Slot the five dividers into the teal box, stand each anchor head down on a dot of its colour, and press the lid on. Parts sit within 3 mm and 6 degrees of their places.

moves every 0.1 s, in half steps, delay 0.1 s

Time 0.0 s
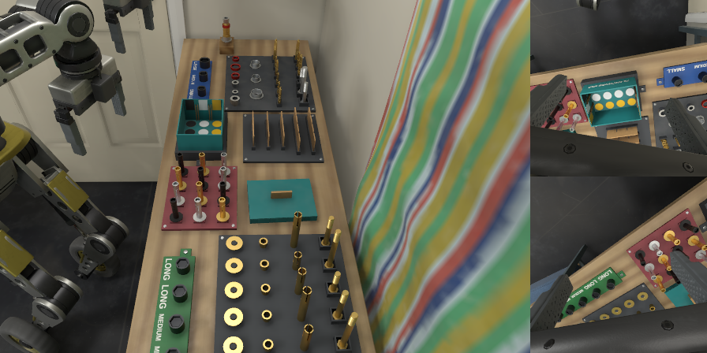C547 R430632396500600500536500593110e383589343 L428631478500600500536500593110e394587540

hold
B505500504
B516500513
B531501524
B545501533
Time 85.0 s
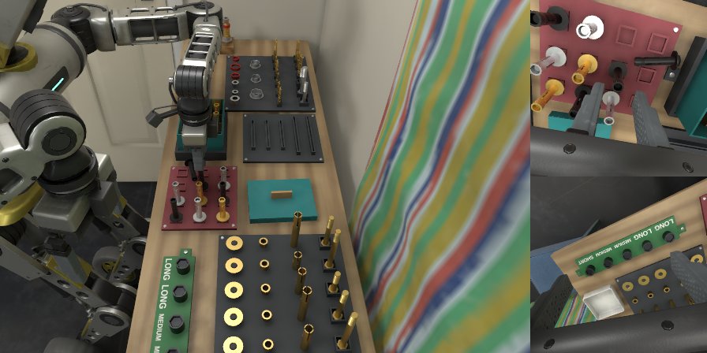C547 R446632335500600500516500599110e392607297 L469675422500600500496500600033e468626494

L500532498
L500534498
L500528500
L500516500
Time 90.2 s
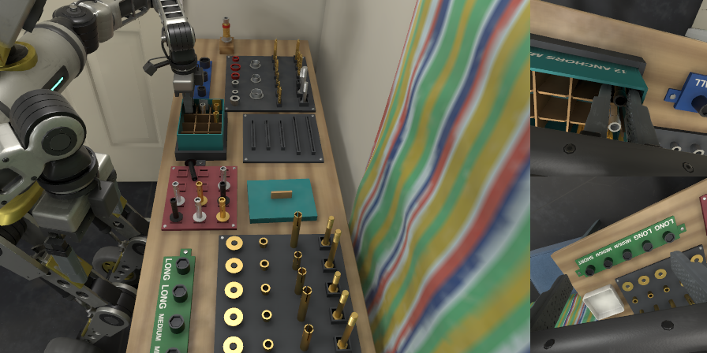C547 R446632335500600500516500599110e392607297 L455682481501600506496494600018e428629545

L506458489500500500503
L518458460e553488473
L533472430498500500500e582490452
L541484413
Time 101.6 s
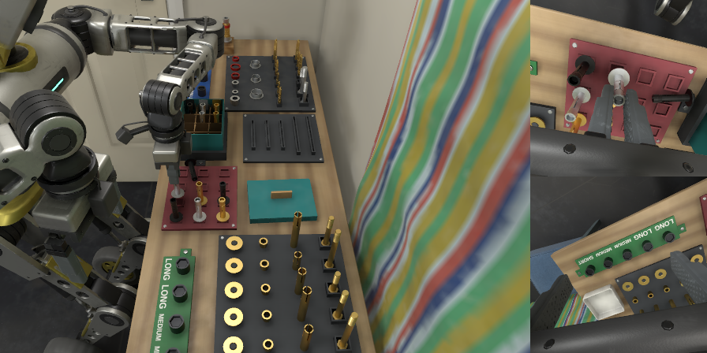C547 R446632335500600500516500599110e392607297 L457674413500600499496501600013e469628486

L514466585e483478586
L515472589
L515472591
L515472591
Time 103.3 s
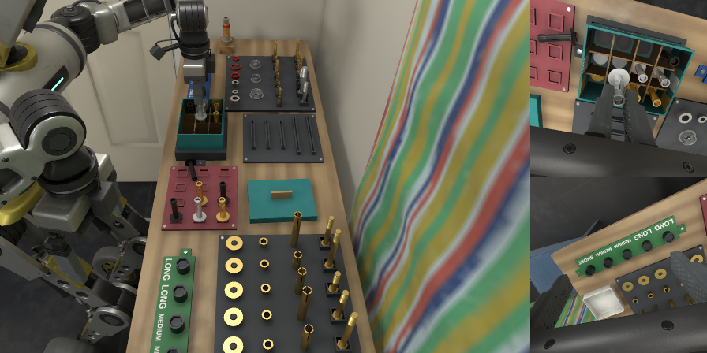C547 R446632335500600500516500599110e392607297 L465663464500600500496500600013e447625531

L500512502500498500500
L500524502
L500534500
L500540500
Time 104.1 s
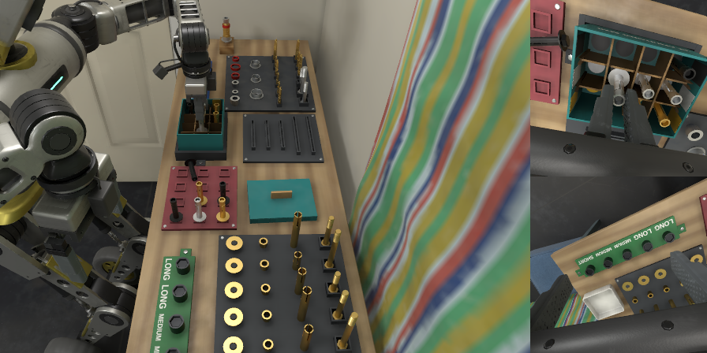C547 R446632335500600500516500599110e391606297 L465677464500600500496500600013e445630533

L500528500
L500520500
L500514500500500500510
L500506500500500500505
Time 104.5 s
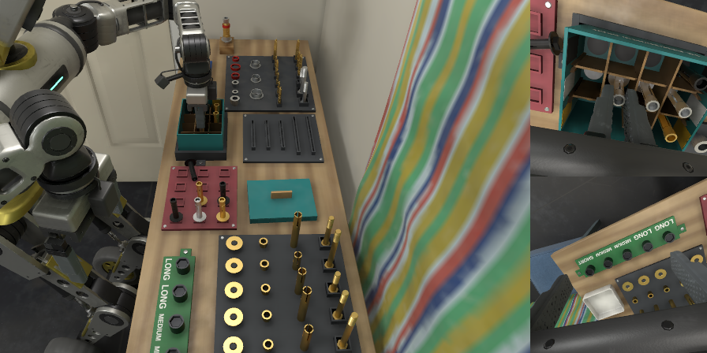C547 R446632335500600500516500599110e391606297 L465682464500600499496501600023e444632533

L500502500
hold
hold
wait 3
L501476496
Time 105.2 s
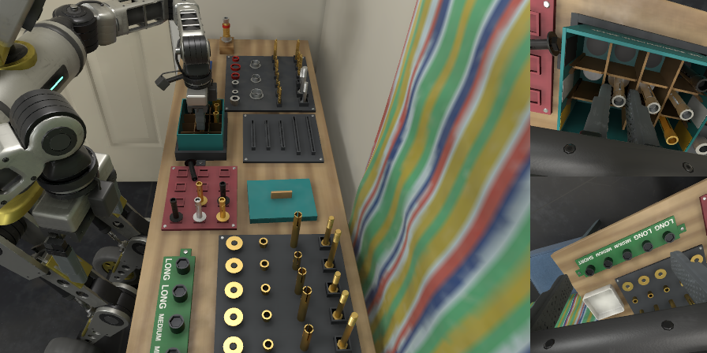C547 R446632335500600500516500599110e392606297 L465683464500600499496501600018e444632533

L502456488500500500503
L505458456
L508470422500500500506
L508480404
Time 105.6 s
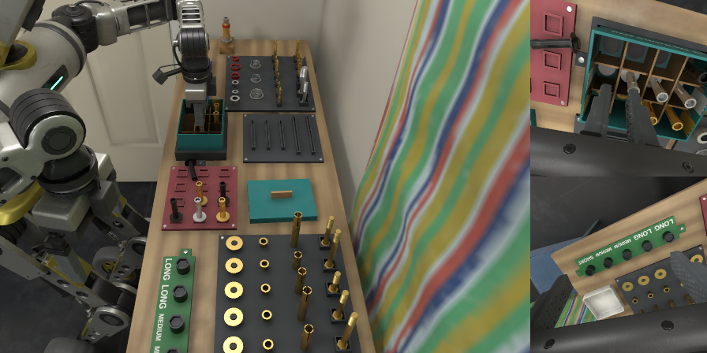C547 R446632335500600500516500599110e392606297 L466674454500600499496501600018e453630525

L509488398500500500509e565490405
L509490398
L509490398500500500503
L509490398
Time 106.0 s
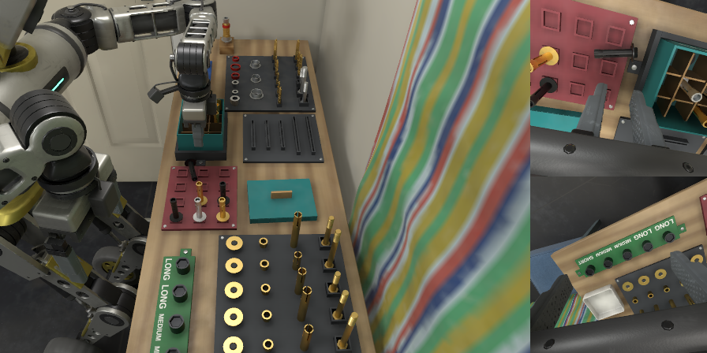C547 R446632335500600500516500599110e392607297 L468672432499600500496500600030e465628503

L511492401
L510498408
L508506422
L505518454
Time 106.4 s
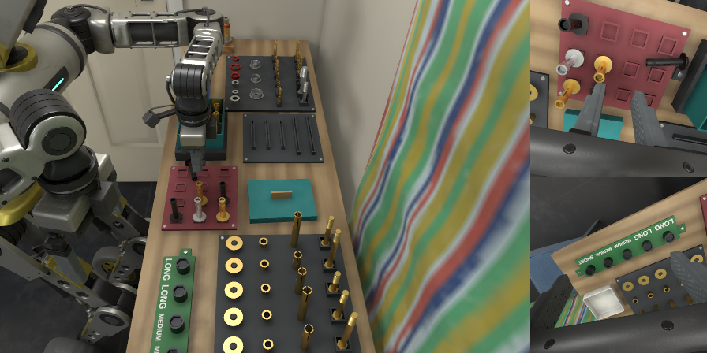C547 R446632335500600500516500599110e392607297 L469671412499600500496500600030e470627483

L502528484500500498503
L500522498
hold
hold
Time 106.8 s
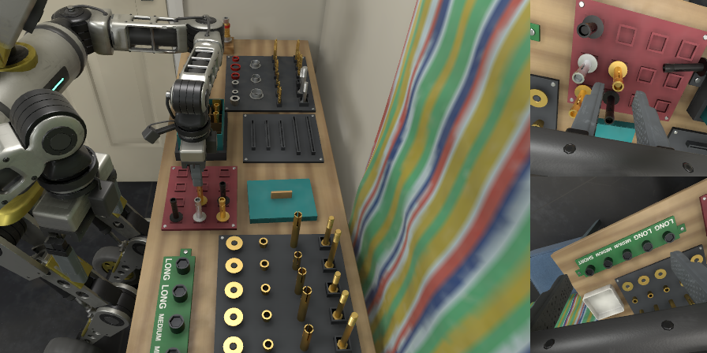C547 R446632335500600500516500599110e392607297 L470675410500600500496500600033e470629481

hold
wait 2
L500516500498500500493
L498532500
L498536500
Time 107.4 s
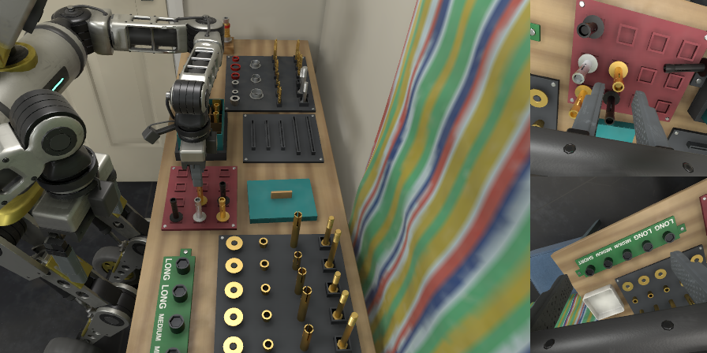C547 R446632335500600500516500599110e392607297 L470677410500600500496501600026e470631482

L500530498500502500500
L500516500
hold
L500500500
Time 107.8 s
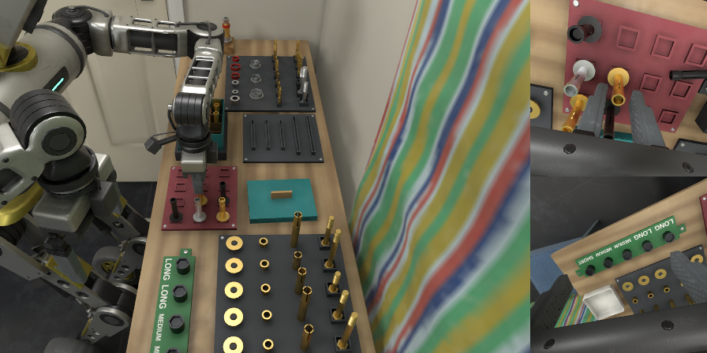C547 R446632335500600500516500599110e392607297 L470682410500600500496500600026e469633482

L500500500500500500482
hold
hold
hold
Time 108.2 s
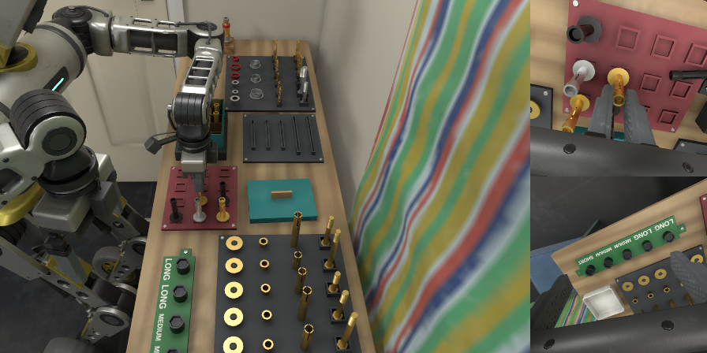C547 R446632335500600500516500599110e392607297 L470683410500600500496500600013e469633482

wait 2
L500480500
L499460504
L502450527
L504450553
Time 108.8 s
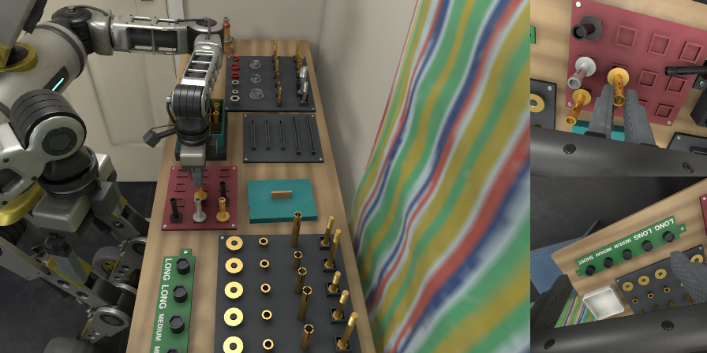C547 R446632335500600500516500599110e392607297 L470675412500600499496501600013e469630484

L507458574
L507468586
L507472590
L507472590
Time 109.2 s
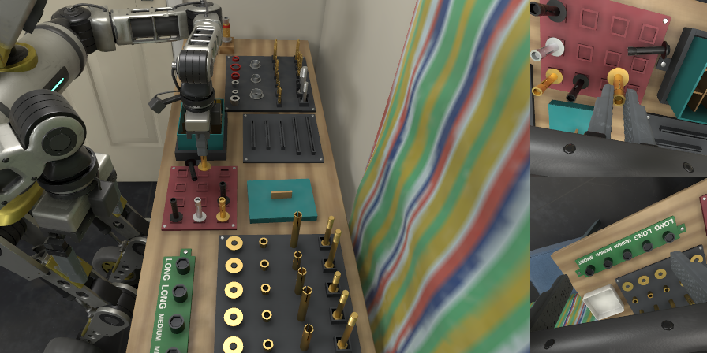C547 R446632335500600500516500599110e392607297 L471668430500600499496501600013e466627501

L509470590
L508472592
L506472592e454478576
L507474588e448468575
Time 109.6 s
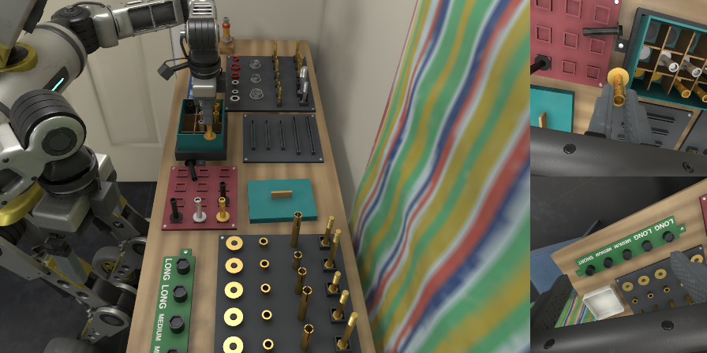C547 R446632335500600500516500599110e392607297 L473661450500600499496501600013e457624519

L507482578
L504496565
L502512539
L502522512
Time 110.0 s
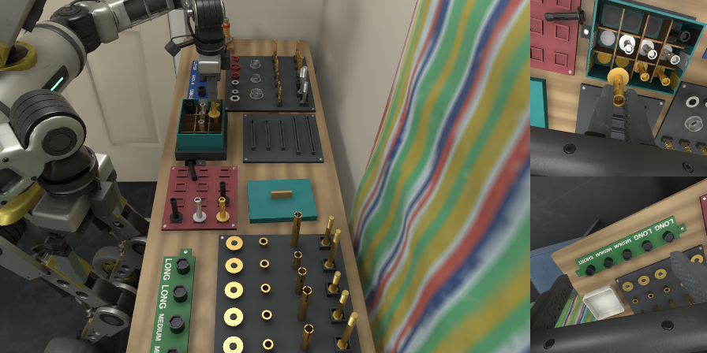C547 R446632335500600500516500599110e392607297 L474660464500600499496501600013e448622530

L502518500
L500508500
hold
hold
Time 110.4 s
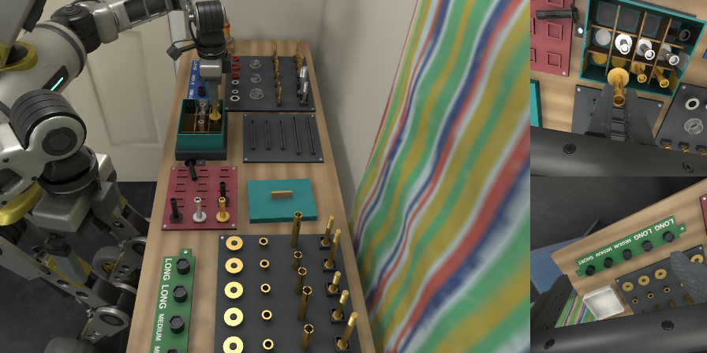C547 R446632335500600500516500599110e392606297 L474663464500600500496500600013e448623530

hold
L500504498
L500510498500498500500
L500522500
L500534500
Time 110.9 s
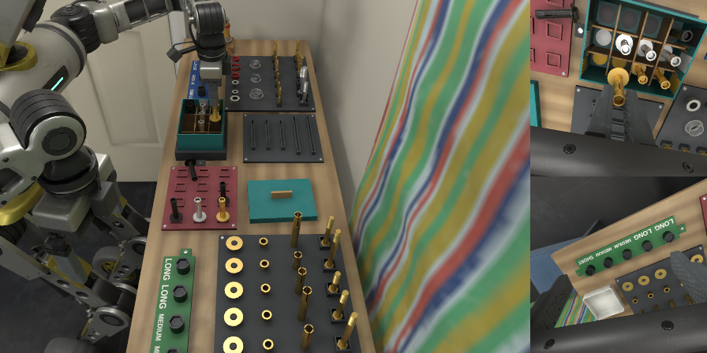C547 R446632335500600500516500599110e392606297 L474665464500600500496500600013e448624530

L500540500
L500542500
L498544502
L498542500
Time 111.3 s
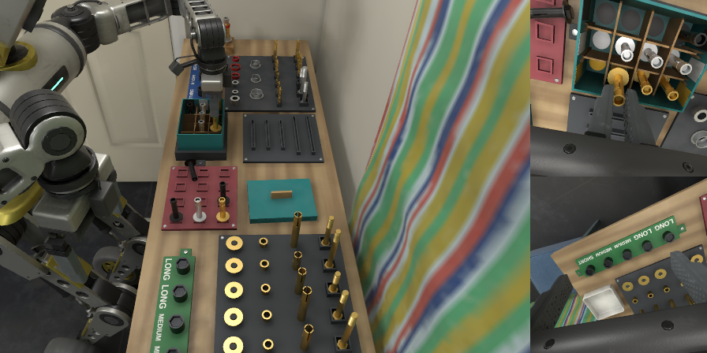C547 R446632335500600500516500599110e392606297 L474675464500600500496500600013e447628531

L500536500
L500530500
L502520500
L500514500500500500510
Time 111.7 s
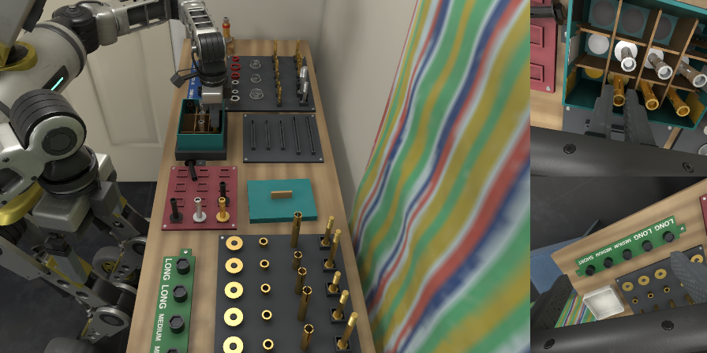C547 R446632335500600500516500599110e392606297 L474681464500600500496500600013e447631531

L500506500500500500505
hold
hold
L500500500
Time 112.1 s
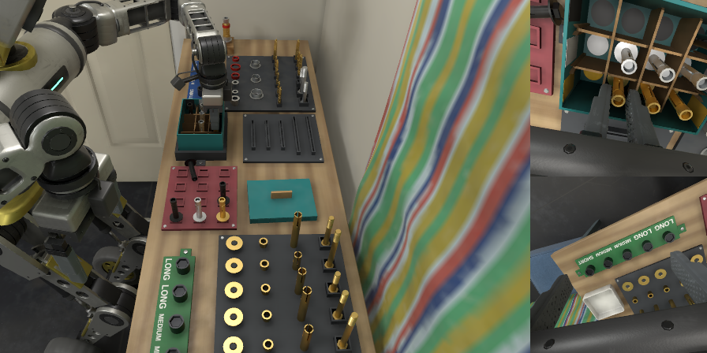C547 R446632335500600500516500599110e392606297 L474682464500600500496500600018e447631531

hold
hold
L500478498
L502456488500500500503
L509456455e536480465
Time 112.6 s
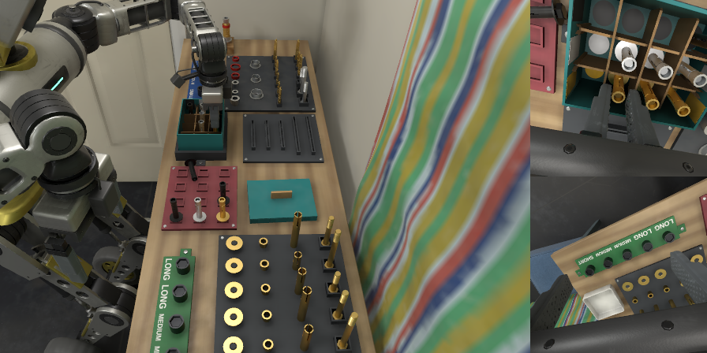C547 R446632335500600500516500599110e392606297 L474677463500600500496500600021e448629530

L514470423502500500503e559486432
L516482405e563492418
Re502502500 L517488399500500500503e558492412
L517490397
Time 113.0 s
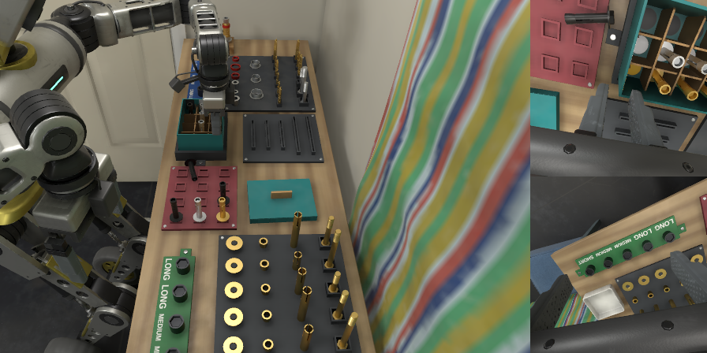C547 R446632335500600500516500599110e392606297 L477673444500600500496500600027e461627513

L517490397498500500503
L515488397
L515490401
L516496409
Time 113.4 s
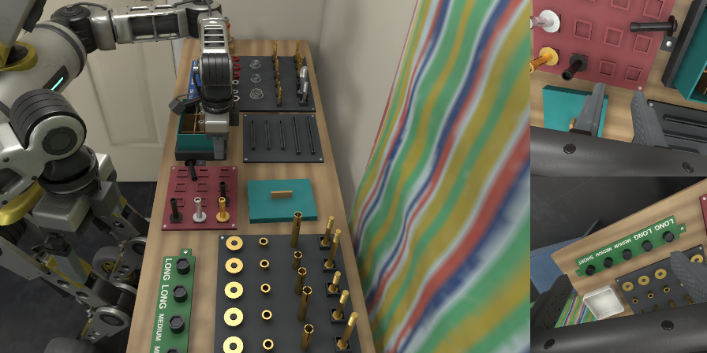C547 R446632335500600500516500599110e392607297 L481670421500600500496500600030e468625491

L514506423
L509520453
L505528482500500500503
L500520498
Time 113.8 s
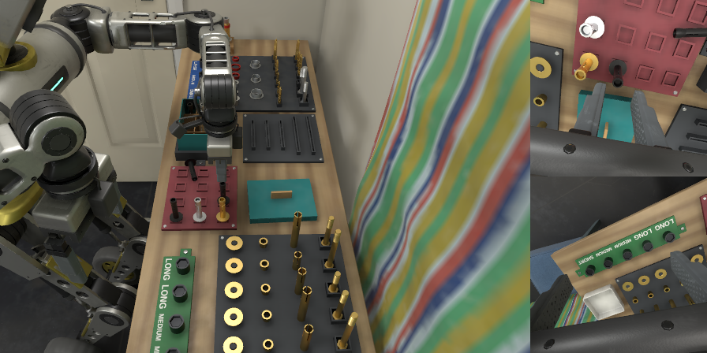C547 R446632335500600500516500599110e392607297 L483674410499600500496500600031e470626480

L500508502
hold
hold
L500500500
hold
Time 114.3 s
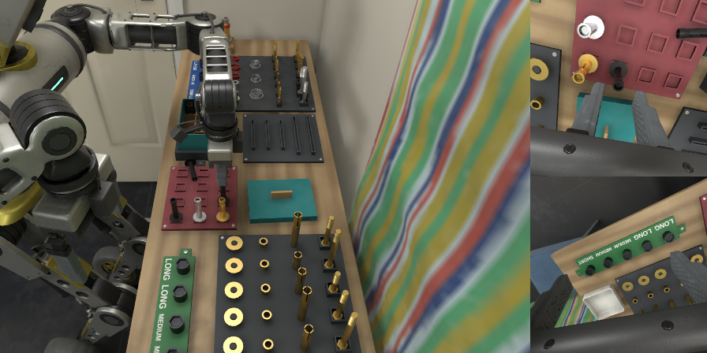C547 R446632335500600500516500599110e392607297 L483675410500600500496500600033e470627481

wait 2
L500518500498500498493
L498534500
L498536500
L500530498500502500500
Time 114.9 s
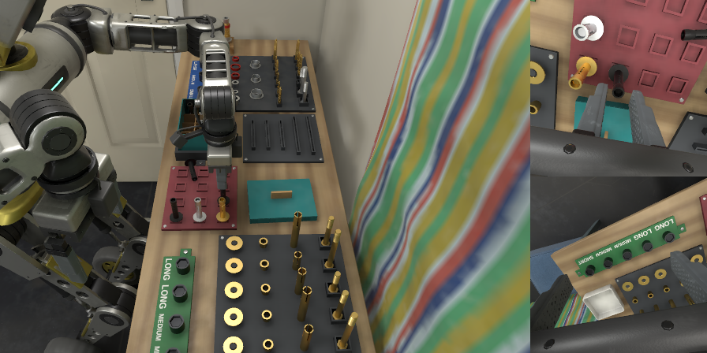C547 R446632335500600500516500599110e392607297 L483680410501600499495501600026e470630481

L500518500
L500504500500500500500
hold
L500500500500500500482
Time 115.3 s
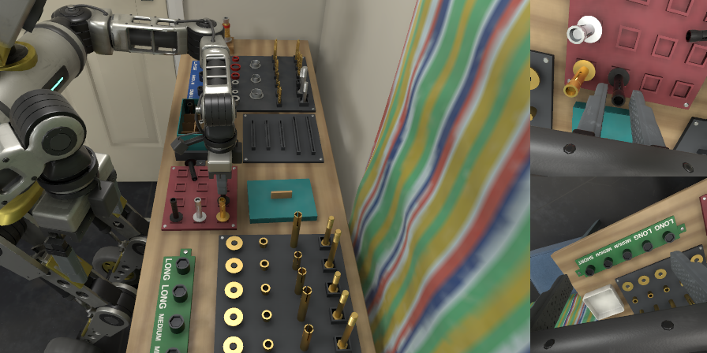C547 R446632335500600500516500599110e392607297 L483683410500600499496501600026e470631481

hold
hold
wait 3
L500478500
L499456504
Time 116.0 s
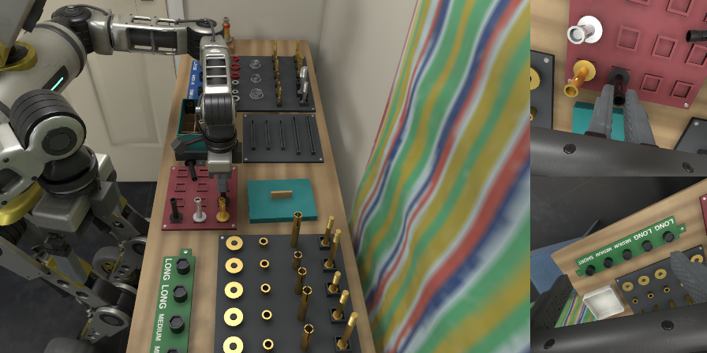C547 R446632335500600500516500599110e392607297 L483682410500600499496501600013e470630481

L491438521
L482436542
L470448564
L464468582
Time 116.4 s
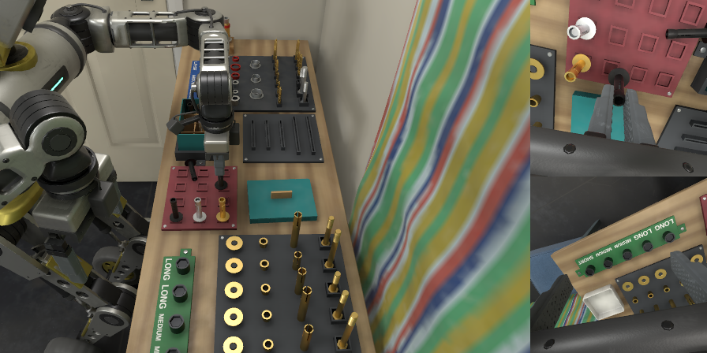C547 R446632335500600500516500599110e392607297 L480669416501600499496501600013e469624490

L460478589
L460480591
L460478591
L460478591
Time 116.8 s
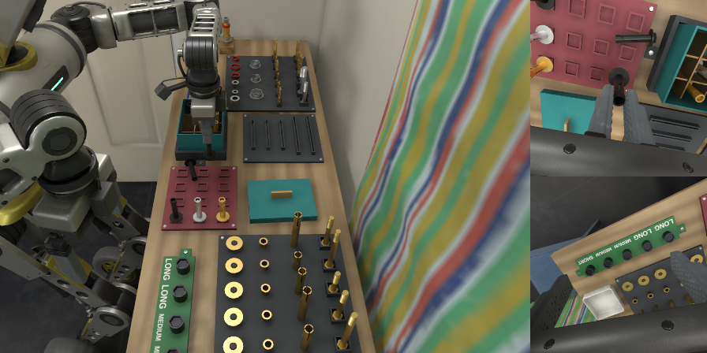C547 R446632335500600500516500599110e392607297 L471664436501600499496501600013e463623509

L460480591
L458480591
L458480591e433490581
L461482587e425490580
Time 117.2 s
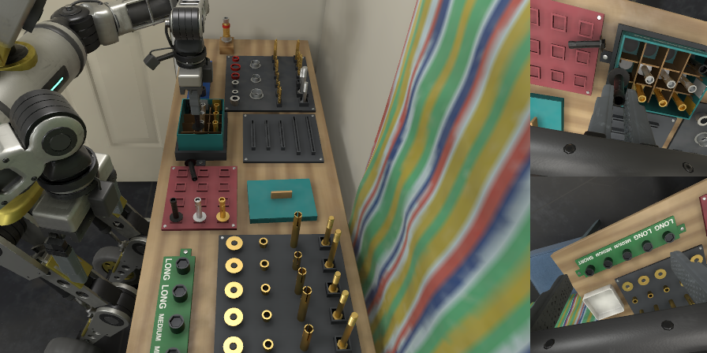C547 R446632335500600500516500599110e392607297 L462660456501600499496501600013e450622528

L466492578
L472506565
L482522538
L494528513
